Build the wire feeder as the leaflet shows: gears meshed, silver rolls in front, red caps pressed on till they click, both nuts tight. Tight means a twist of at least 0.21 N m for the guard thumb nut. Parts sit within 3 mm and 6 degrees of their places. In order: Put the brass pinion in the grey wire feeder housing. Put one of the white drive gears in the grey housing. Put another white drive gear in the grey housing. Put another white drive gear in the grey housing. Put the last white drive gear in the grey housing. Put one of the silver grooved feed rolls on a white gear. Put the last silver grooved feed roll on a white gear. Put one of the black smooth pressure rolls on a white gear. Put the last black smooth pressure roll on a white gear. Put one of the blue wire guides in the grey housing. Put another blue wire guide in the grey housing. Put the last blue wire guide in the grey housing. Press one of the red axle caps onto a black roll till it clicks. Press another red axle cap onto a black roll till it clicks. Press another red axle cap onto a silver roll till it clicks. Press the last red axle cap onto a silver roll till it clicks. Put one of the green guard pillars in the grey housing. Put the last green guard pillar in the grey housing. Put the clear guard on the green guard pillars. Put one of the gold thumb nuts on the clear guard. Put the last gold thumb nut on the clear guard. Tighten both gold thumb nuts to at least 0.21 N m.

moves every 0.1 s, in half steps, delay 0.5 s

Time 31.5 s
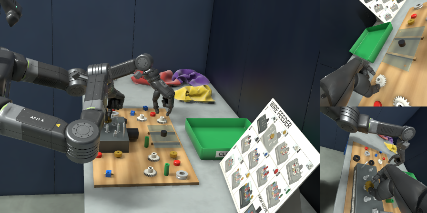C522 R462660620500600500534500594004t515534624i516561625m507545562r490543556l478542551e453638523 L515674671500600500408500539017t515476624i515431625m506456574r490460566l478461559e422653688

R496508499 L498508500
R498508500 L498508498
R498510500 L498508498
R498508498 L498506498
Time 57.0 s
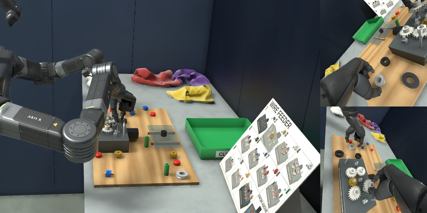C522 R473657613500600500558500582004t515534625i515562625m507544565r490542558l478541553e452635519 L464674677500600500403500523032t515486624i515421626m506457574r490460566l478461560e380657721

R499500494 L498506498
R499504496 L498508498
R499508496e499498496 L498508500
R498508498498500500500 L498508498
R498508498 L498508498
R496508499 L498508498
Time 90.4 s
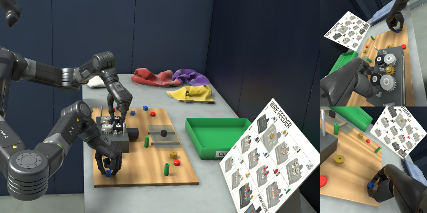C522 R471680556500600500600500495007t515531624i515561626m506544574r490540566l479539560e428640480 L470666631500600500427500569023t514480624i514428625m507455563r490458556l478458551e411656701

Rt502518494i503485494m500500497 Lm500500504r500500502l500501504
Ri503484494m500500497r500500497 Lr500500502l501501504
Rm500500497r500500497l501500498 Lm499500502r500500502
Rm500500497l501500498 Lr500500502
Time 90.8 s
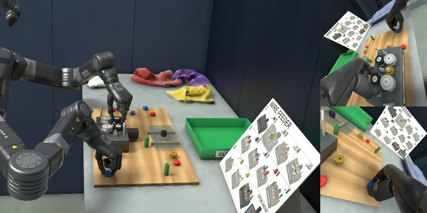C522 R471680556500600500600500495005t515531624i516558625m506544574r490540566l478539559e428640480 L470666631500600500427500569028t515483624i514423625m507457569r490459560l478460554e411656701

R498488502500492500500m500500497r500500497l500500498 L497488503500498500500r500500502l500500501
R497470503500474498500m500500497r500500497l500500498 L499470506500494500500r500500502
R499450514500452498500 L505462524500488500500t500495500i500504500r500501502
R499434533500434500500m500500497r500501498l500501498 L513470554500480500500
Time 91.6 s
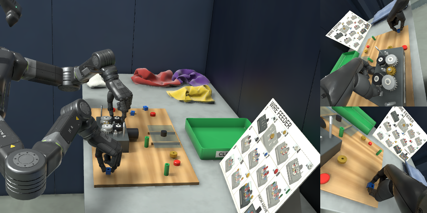C522 R470675557500600500599500512003t515533624i517558625m506544567r490540559l479539554e425637477 L471661633500600500424500565028t515483624i515423625m506457574r490459566l479461560e412653701

R501464609502418498500 L527520612500472498500t500496499i500504499r500500499
R501474611502420500500m500500499r500501499l500501499 L526524610500472498500t499499500i499501500
R501482602502420500500 L526526600502472500500t500497499i500503499
R501492590500420500500 L522528587502472500500t501491498i501509498m501500498r500499498l500499498
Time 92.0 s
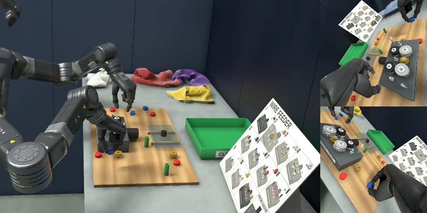C522 R471662572500600499578501562004t515533624i517558625m506544564r490541557l479541552e432634483 L476661652500600500414500550020t515477625i516428625m506457574r490460566l479461560e405652709

R500504567500426498500 L515530563500476500500t500501500i500499500m500499500r500500501l501500500e479500514
R499516543502434498500 L507532536500480498500t500496500i500503500m500499499r500500499l501500499
R498520518502452498500 L501526515500486498500t499506501i499496501m500500501r500500501l500500501
R499512504 L500512500i499498501m500500501
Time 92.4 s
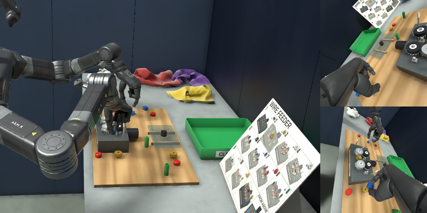C522 R471657594499600499532501595004t515533624i517558625m506545563r490542556l478542551e445633500 L481666675500600500405500532015t515474624i515431625m506457574r490460566l479461560e397652715

L498502498502498500500l500500501
R498498498t503516495r500501499
R498498498500500500500
hold
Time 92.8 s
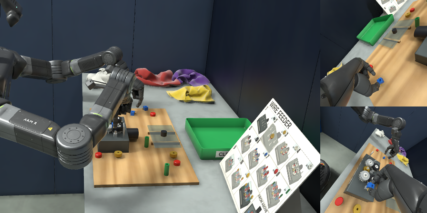C522 R471659604500600500487500599004t515533624i517558625m506545563r490542556l478542551e450637513 L483673684500600499402500518011t515471624i516434625m506456573r490460565l479461559e393653717

hold
hold
hold
R499498496 L498496498
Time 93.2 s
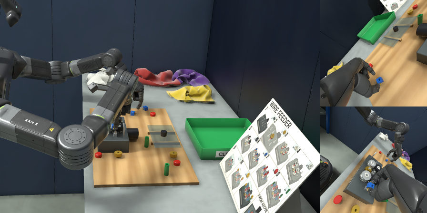C522 R471660604500600500484500599004t516533624i517558625m506545563r490543556l478542551e451637513 L483674684500600500402500517017t515475624i515431626m506456574r490460566l479461560e393653717

L499496496
R497498495
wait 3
R498498498500502500500
R498498500500506500500 L498504498
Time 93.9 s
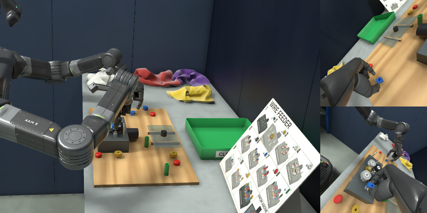C522 R471660604500600500484500599004t516533624i517558625m506545563r490543556l478542551e450637513 L484673684500600500402500517017t515475624i515431626m506456574r490460566l479461560e393653717

R498498500500510500500 L498508498
R498502500 L498510498
R498504498 L498510498
R498506498 L498510498
R498506498 L498510498
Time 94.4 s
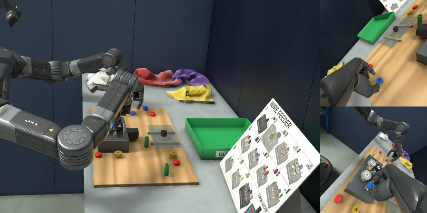C522 R471660604500600500486500599004t516533624i517558625m506545563r490543556l478542551e450637513 L484674684500600500402500517017t515475624i515431626m506456574r490460566l479461560e393653717

R498508498 L498510500
R498508498 L498510500
R498508498 L498508500
R498508498 L498506498
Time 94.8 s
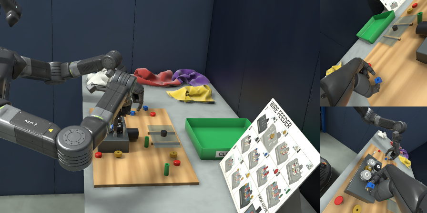C522 R471661604500600500489500599004t516533624i517558625m506545563r490543556l478542551e450637512 L484676683500600500402500517017t515475624i515431626m506456574r490460566l479461560e392655717

R498508498
R498506498
hold
R498500498
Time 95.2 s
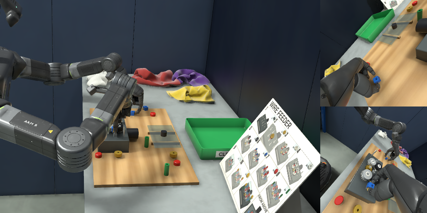C522 R471663604500600500489500599004t516533624i516558625m506545563r490543556l478542551e450638512 L484679684500600500402500517017t515475624i515431626m506456574r490460566l479461560e391656717

L498498498
hold
Rt503513496i502487496 Lt500499501i500503500
Rt501505499i500495499 Lt500496501i500506500
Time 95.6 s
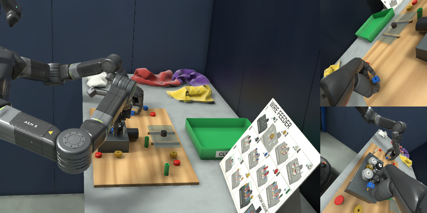C522 R471664604500600500489500599004t516533624i516558625m506545563r490543556l478542551e450639512 L484680683500600500402500517017t515475624i515431626m506456574r490460566l479461560e391656717

Rt500499500i500501500 Lt500495500i500506500
Lt500494500i500506500
Rt500498500i500501500 Lt500494500i501506500
Rt500498500i500502500 Li501506500
Rt500496500i499503500 Lt500495500
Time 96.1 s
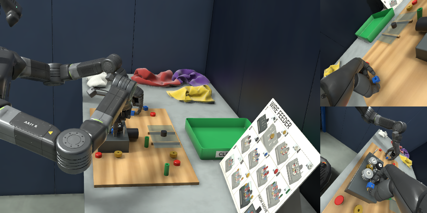C522 R471664604500600500489500599004t516533624i517559626m506545563r490543556l478542551e450639512 L484680683500600500402500517016t515475624i515432626m506456574r490460566l479461560e391656717

Rt500497500i499504499 Lt501494498i501507498l500500499
Rt500499500 Lt501488496i502513495m500500497r500500497l500500497
Rt500501500i500504500 Lt502482493i503519492l501500497
Lm500500497r500500497
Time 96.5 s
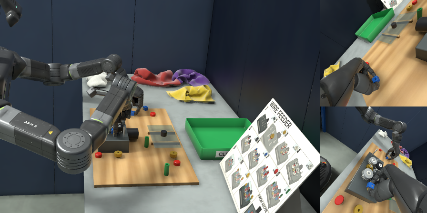C522 R471664604500600500489500599007t515531624i516560626m506545563r490543556l478542551e450639512 L484680683500600500402500517006t515469625i516439626m506456574r490460566l479461560e391656717

Ri500504501 Lm500500497r500500497l501499497
Rt500499500i499508501m500500502r500499501l500499501 Lm500500497
R498494500t500498500i499509501m500499506r500499502l500500503 Lm500500497r500500497
R498492500i498509501r500499505l500499503 Lm500500497r500500497l500500498
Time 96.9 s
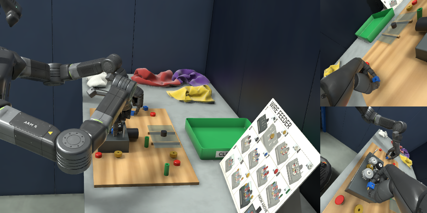C522 R471664604500600500489500599011t515528624i516562624m506545563r490543556l478542551e450639512 L484680683500600500402500517006t515469625i516439626m506456573r490460564l479461558e391656717

R498488502i498509501m500500505r500499504l501498506
R500486502i498509501m500501504r500499506l501498504 Lm500500497r500499497l500500498
R499480504i498509501r500499505l500500503
R498476500500504500500i498507501r500499505l500500502 Lm500500497l500499499
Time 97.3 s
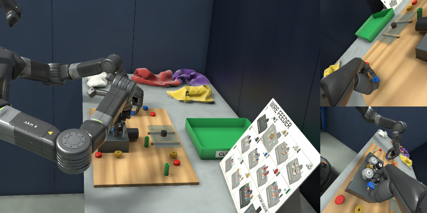C522 R471664603500600500489500599011t515528624i516563624m506545564r490542556l478542551e449639512 L484680683500600500402500517006t515469625i516440626m506456569r490460561l479460555e391656717

R493472492500524500500i499501500m500500502r500500502e496478481 L498496500r499499499l500499499
R486470481500548500500t500495500i501500500r500500501
R476478468500568498500i501499500l501500501 L497492497m500499499r499499499l500499499
R468492458500576500500m500499501
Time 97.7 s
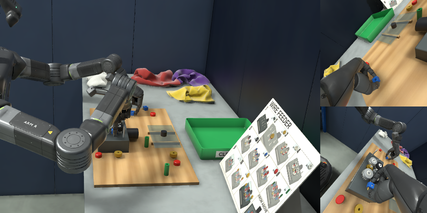C522 R471662603500600500489500599014t515527624i515568625m507545570r490541562l479540557e450638512 L484680683500600500402500517006t515469625i516440626m506456566r491459558l479460552e391656717

R465504454500580500500i500499500l500499501 L498494498
R467510454500580500500m500499501 L500496500
R468516458500580500500m500500501 L500494500
R470522461500580500500
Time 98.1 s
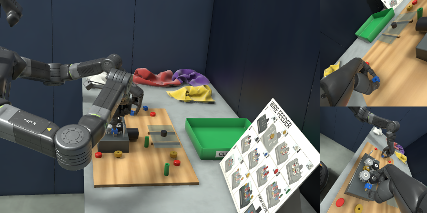C522 R469657602500600500511500599019t515525624i515573626m507545572r490540565l478540559e448634505 L484679683500600500402500517006t515469625i516440626m506456564r490458556l478459551e391656717

R474524468500580500500 L498494498
R482528478500578500500 L498494498
R490526490500556502500 L498494500
R495522497500526502500 L500494500500498500500
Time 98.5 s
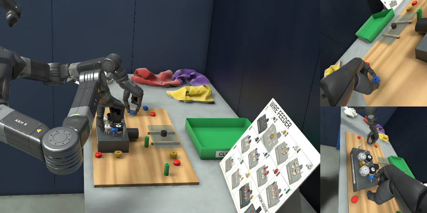C522 R463659592500600500562500578021t515522624i515572626m507544573r490540566l478539560e443632497 L483679683500600500402500517006t515469625i516439626m506455563r490458556l478458551e392655717

R498512500 L498494500500486500500
R498504498498502500500 L498494498500470498500
L497496497500448500500
L498494498500430500500
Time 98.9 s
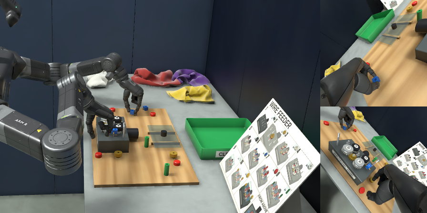C522 R459664587501600501594499535021t515522624i515572626m507544574r490540566l478539560e446634501 L483678683500600500402500517006t515469625i516439626m506455563r490458556l478458551e392655717

L499494496500418500500
L501494496500414500500
L499496496500414500500
R498498500 L498494498502416500500
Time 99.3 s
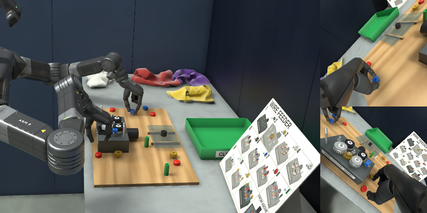C522 R459666586500600500596500529021t515522624i515572626m507544574r490540566l478539560e446635502 L484678683500600500400500503006t515469625i516439626m506455563r490458556l478458551e393656716

L498494498502426500500
L498496498502436502500e545486463
L499496496500442502500e540438494
L499496496500440500500e540390515
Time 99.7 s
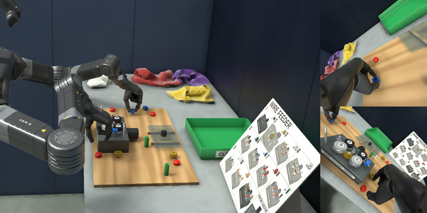C522 R459666586500600500596500529021t515522624i515572626m507544574r490540566l478539560e446635502 L484677683500600499414500449006t515469625i516439626m506455563r490458556l478458551e401659709

L498496502500438500500e539374510
L498496502500434502500e541380490
L498494500500428502500e544396468
L498496500500434500500e536422465
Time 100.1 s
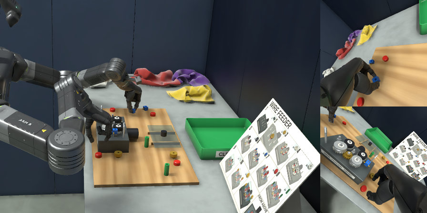C522 R459666587500600500596500529021t515522624i515572626m507544574r490540566l478539560e446634503 L484677682500600499449500414006t515469625i516439626m506455563r490458556l478458551e410655702

L498496500500462500500e519452477
hold
L498498500e503488497
L498502500500500500500e500488498
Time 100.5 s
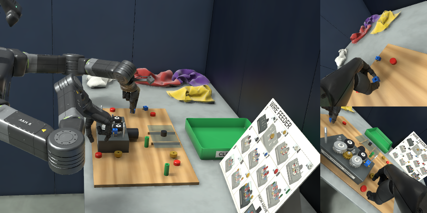C522 R459666587500600500596500529021t515522624i515572626m507544574r490540566l478539560e446635503 L484676682500600500492500400006t515469625i516440626m506455563r490458556l478458551e419631702

Le500488498
L498500500
L498500500e500490498
L498502500e501486496
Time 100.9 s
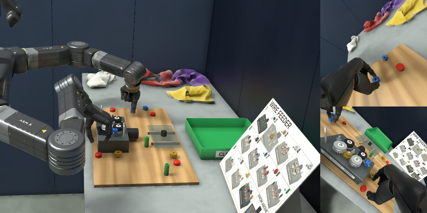C522 R459666586500600500596500529021t515522624i515572626m507544574r490540566l478539560e446635503 L484676682500600500516500401006t515469625i516439626m506455563r490458556l478458551e421624699

L498500500e501486496
Le500490498
hold
Le503490497
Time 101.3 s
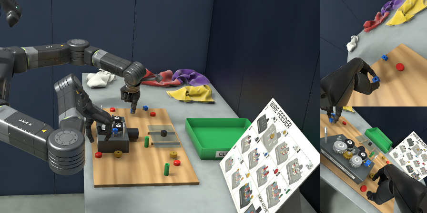C522 R459666586500600500596500529021t515522624i515572626m507544574r490540566l478539560e446635503 L484677682500600500516500401006t515469625i516439626m506455563r490458556l478458551e421622699

hold
L498498500
hold
hold
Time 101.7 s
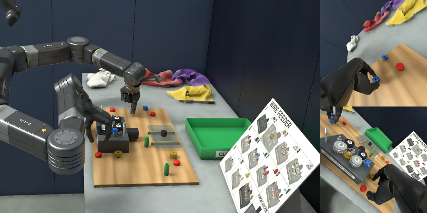C522 R459666586500600500596500529021t515522624i515572626m507544574r490540566l478539560e446635503 L484677682500600500516500401006t515469625i516439626m506455563r490458556l478458551e421620698

hold
hold
hold
R498500502 L498498502
